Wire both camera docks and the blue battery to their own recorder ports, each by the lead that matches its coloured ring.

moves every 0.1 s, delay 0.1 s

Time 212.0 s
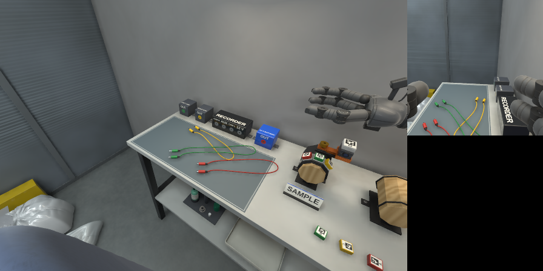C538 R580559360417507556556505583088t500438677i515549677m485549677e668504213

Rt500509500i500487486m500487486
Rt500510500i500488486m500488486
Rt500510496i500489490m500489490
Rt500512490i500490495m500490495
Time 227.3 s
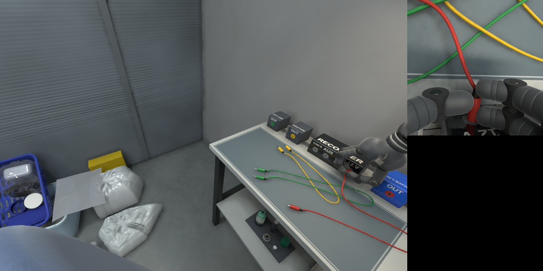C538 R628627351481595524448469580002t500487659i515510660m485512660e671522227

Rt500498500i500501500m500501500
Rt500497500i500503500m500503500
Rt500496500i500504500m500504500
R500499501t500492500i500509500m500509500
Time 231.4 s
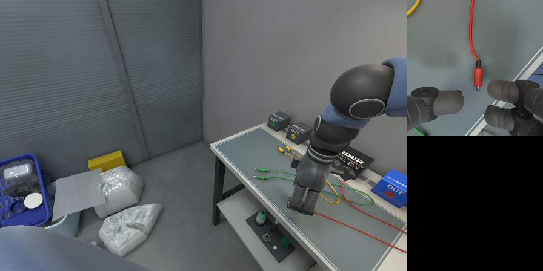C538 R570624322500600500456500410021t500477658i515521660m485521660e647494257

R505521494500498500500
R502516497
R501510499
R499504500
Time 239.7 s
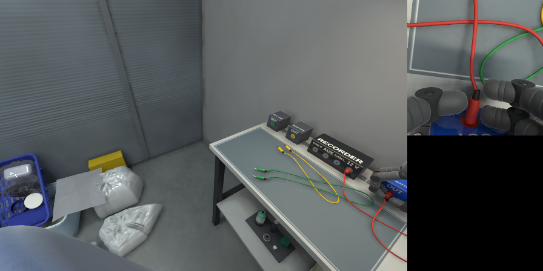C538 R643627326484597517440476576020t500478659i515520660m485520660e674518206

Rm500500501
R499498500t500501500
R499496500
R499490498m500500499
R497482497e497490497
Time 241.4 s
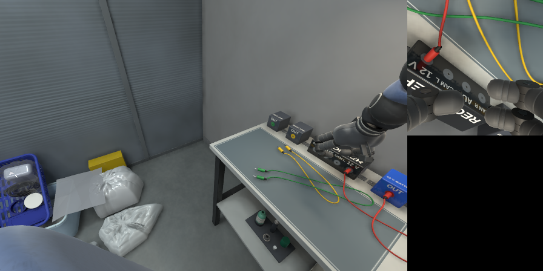C538 R609607361516591539403508521021t500477659i515521660m485521660e651493247

R472502534478481499500
R474504531480484499500
R474504530482486498500
R471509533486488497500
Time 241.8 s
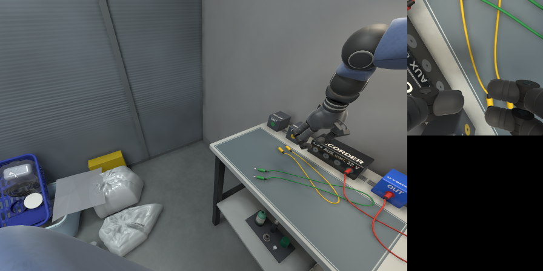C538 R598609374510599513401511491021t500477659i515521660m485521660e634493272

R465514539491489497500e445509557
R468520536496493498500
R475521528499497498500
R487518516
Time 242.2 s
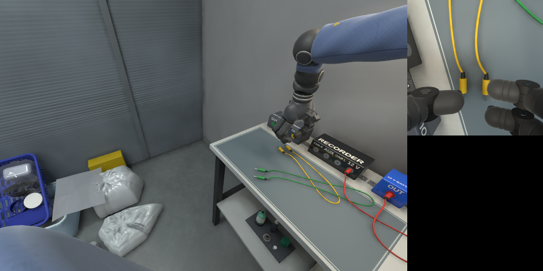C538 R586615389511599502403511477021t500477659i515521660m485521660e616497291

R493514507
R498507501
R499502500
hold
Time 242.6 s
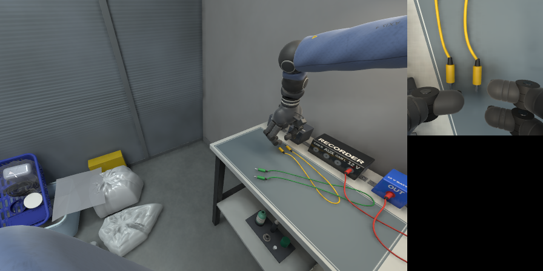C538 R584621392512599502404512477021t500477659i515521660m485521660e614500294

hold
R501509493500499500500
R503520486500498501500
R503525486500497501500
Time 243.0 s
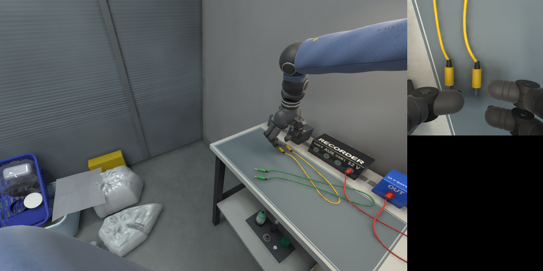C538 R585625389512599503404512475021t500477659i515521660m485521660e618502293

R502522490e509511499
R500516495
R499510498
hold
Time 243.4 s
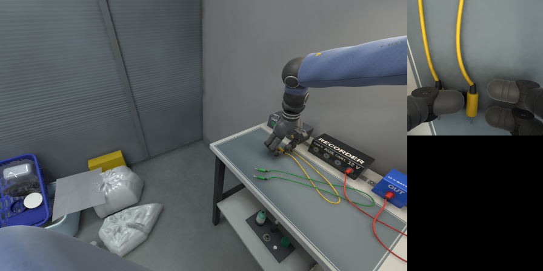C538 R585632387511599503404512474021t500477659i515521660m485521660e620505293

hold
hold
hold
R500500499t500505500i500495500m500496500
R501500499
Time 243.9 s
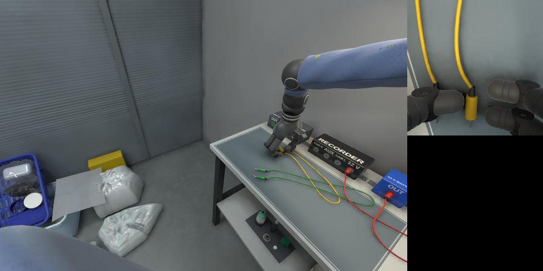C538 R585633387511599503404512474021t500478659i515521660m485521660e620506293

Rt500504500i500495500m500496500
R500500500t500503500i500495500m500495500
Rt500503500i500495500
Rt500503500i500495500m500495500
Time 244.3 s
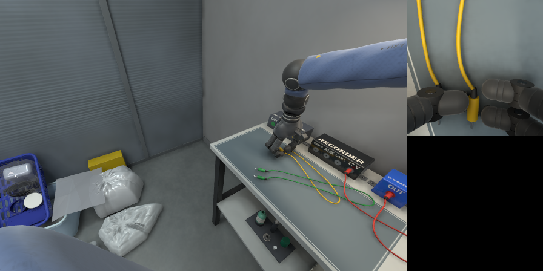C538 R586633387511599503404512474009t500483658i515514660m485516660e620506293

Rt500504500i500495500m500495500
Rt500501500i500495500m500495500
Rt500502499i500498499m500498499
Rt500502498
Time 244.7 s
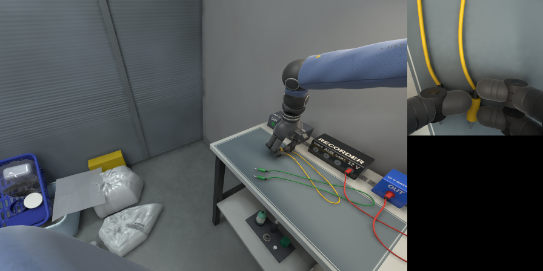C538 R586633387511599503404512474003t500485659i515510660m485512660e620506293

hold
Rt500503499i500498499m500498499
hold
hold
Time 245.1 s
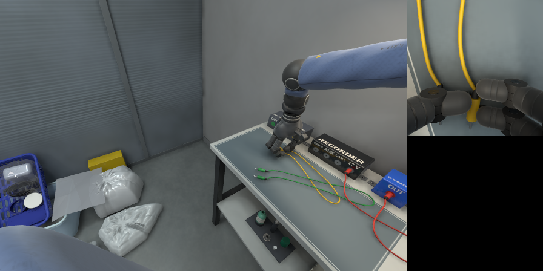C538 R586633387511599503404512474003t500485658i515510660m485512660e620506293

hold
R499491500
R499482499501502500500
R501472496503511502500
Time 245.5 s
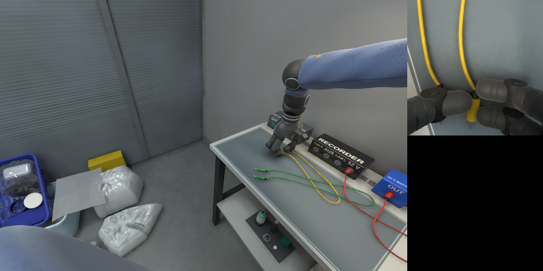C538 R586631387511599503404512474003t500485659i515510660m485512660e620504292

R503467493504523506500t500504498i500497499m500497499
R506471490506536510500e533505476
R508481488506545512500t500505497i500496498m500496498e541515472
R510488485506549513500m500495498e545523469
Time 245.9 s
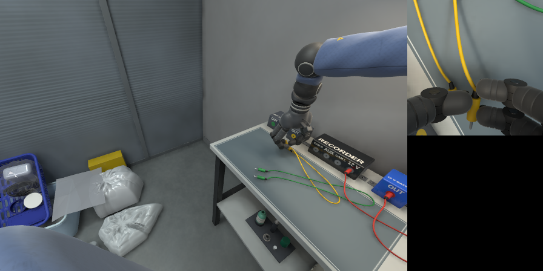C538 R588620384504600508401503513003t500486659i515510660m485512660e633505281

R512492484504548514500t500506497i500495498e545529467
R518499480502543514500m500494498e544530464
R525507479501536512500e541531464
R527515485500524508500t500507496i500494497m500494497e532528472
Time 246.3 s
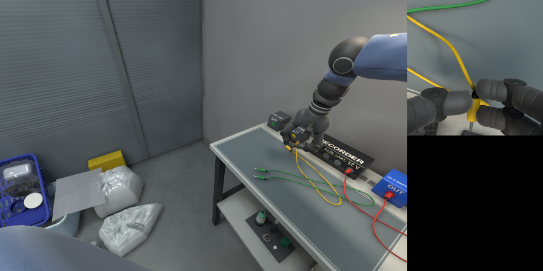C538 R594618376492599514431484570002t500486659i515510660m485512660e651515266

R526520493500512505500e520522483
R518518500500504502500t500508495i500494496m500493496e510516493
R510511502
R504505502
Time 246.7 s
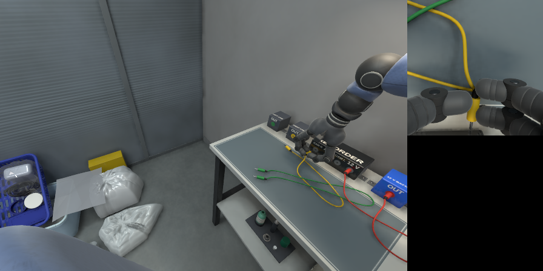C538 R603625374488598516445480581002t500486659i515509660m485512660e656522262

Rt500510495i500493496m500492496
hold
Rt500510494i500492495m500491495
hold
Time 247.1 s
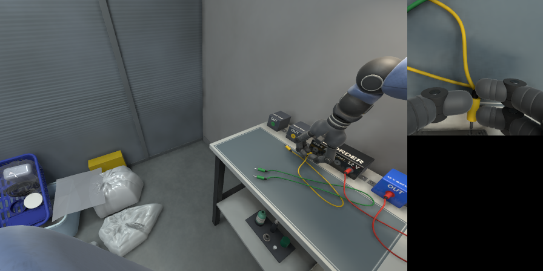C538 R604626374489598516444480581002t500486659i515509660m485512660e656523262

R502498503500501500500t500511493i500491495
R505498507500502500500m500490494
R506498508499502500500t500512492i500490494m500489494
R506499506
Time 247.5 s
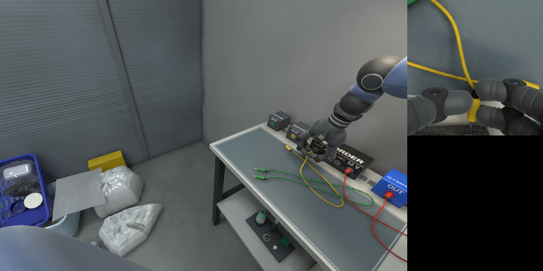C538 R606626376489598516446480582002t500486659i515509660m485512660e655523263

R505499505500501500500
R505499504t500513491m500488493
R504498503
R504498503t500514491i500489493
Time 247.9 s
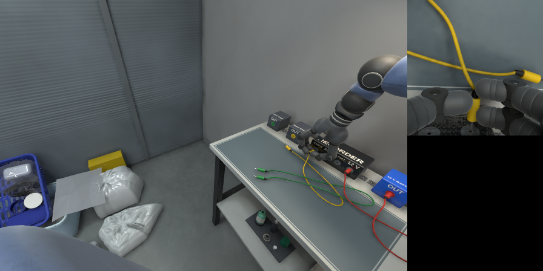C538 R609626378489598516447480582002t500486659i515509660m485512660e655523263

hold
Rt500515490i500488492m500487492
hold
hold
R501498502t500516489i500487492m500486492
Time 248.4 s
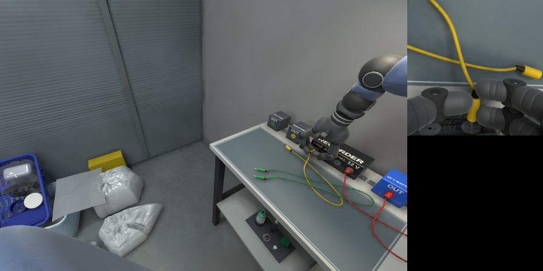C538 R609626378489598516447480582002t500486659i515509660m485512660e655523263

R504498503500499500500
R506498504t500517488i500486491m500485491
R506498504
R506498505500500500500
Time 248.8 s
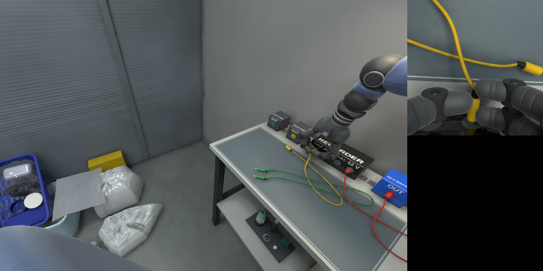C538 R611626379488598516446480582002t500486659i515509660m485512660e655523264

R507498505t500518487i500486491m500484490
R505498504
Rt500519486i500485490
hold
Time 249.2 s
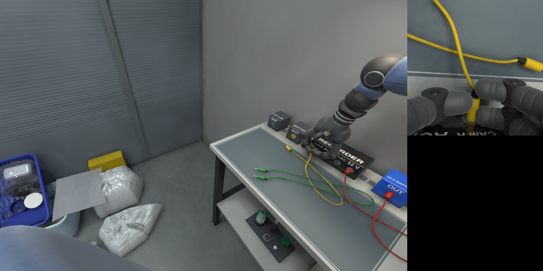C538 R612626380488598516446480582002t500486659i515509660m485511660e655524264

hold
R501498501t500520485i500484489m500483489
R498498499
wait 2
Rt500516489i500487492m500486492
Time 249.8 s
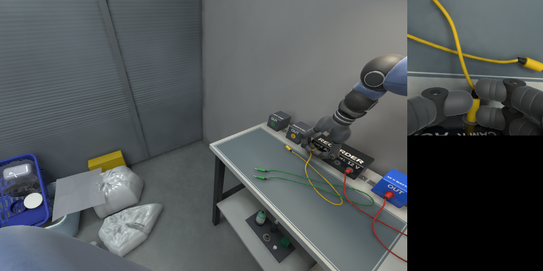C538 R612626380488598516447480582001t500486659i515509660m485512660e655524264

R499498500t500506497i500495498m500495498
Rt500499500i500501500m500501500
Rt500498500i500502500m500502500
Rt500496500i500504500m500504500
Rt500495500i500505500m500505500
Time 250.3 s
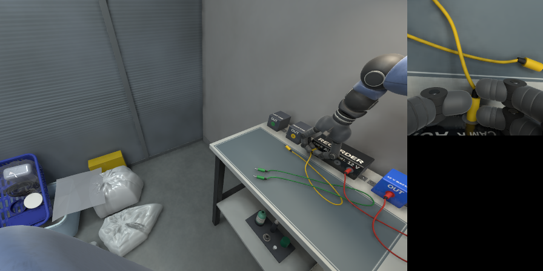C538 R612626380488598516446480582005t500484659i515510660m485513660e655524264

Rt500493500i500510500m500509500
Rm500509500
Rt500498500m500508500
hold
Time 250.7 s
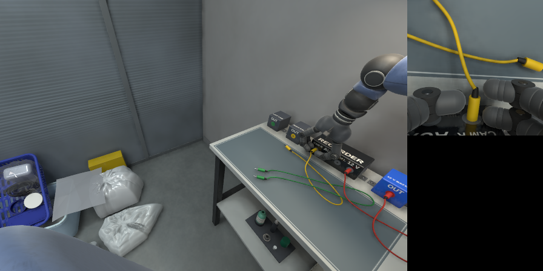C538 R612626380488598516446480582020t500478659i515520660m485522660e655524264

hold
R499498500m500500499
R499496499m500497500
R498490497
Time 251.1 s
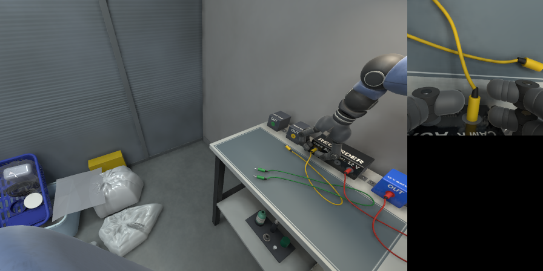C538 R612626380488598516446480582022t500478659i515521660m485524660e655523263

R495483496m500497500e498489498
R486471500500497499500
R477463506499491498500
R473468512499477495500
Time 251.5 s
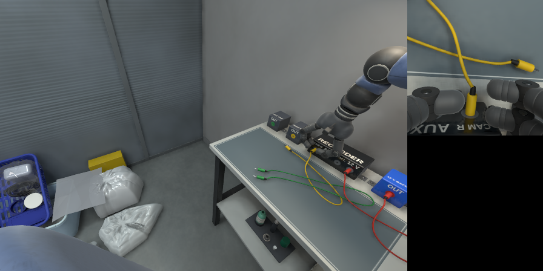C538 R608618379488598516444480580021t500478659i515521660m485521660e652516265

R475481516499464492500t500500499e465471530
R479491515498456490500e460471532
R482494513497452490500e458473531
R485497511497453492500e460478528
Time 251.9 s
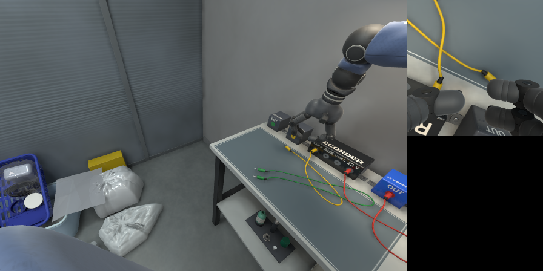C538 R600611385493599508409490541020t500478658i515521660m485521660e637504277

R487497511497456493500
R487499511497463495500
R487500510497472496500
R489503509498483498500
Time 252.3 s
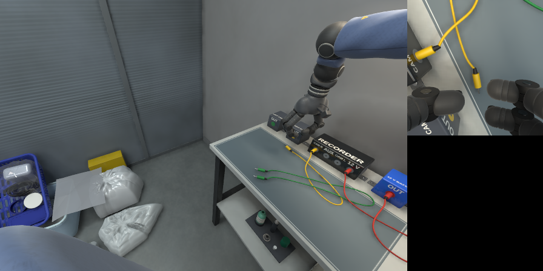C538 R595610390499600501401499484020t500478658i515521660m485521660e623497286

R492503506499493499500
R495502503
R497500501
hold
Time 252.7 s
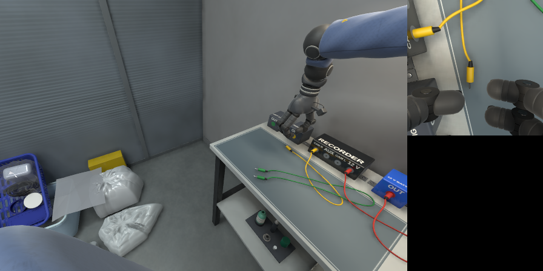C538 R592611392500600499404500474020t500478658i515521660m485521660e620497288

hold
R502504497
R505510494501500500500
R506520493501501500500
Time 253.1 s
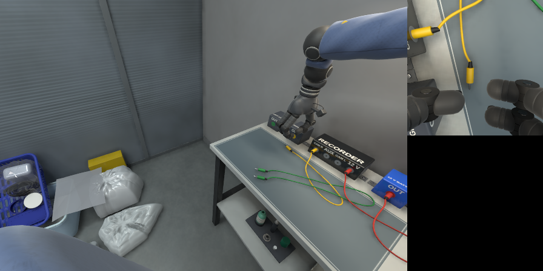C538 R593614391500600500404500474020t500478658i515521660m485521660e622498287

R504529495e509516502
R501536498e506520507
R499536499
R499529499
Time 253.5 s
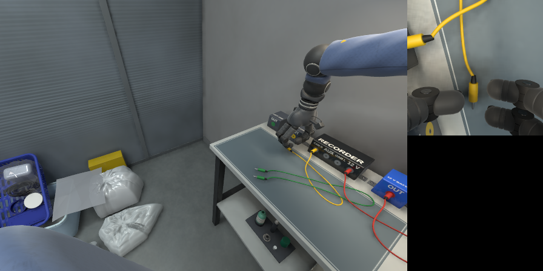C538 R595628389500600500403500475020t500478658i515521660m485521660e625506289

R499519500
R499508500
hold
hold
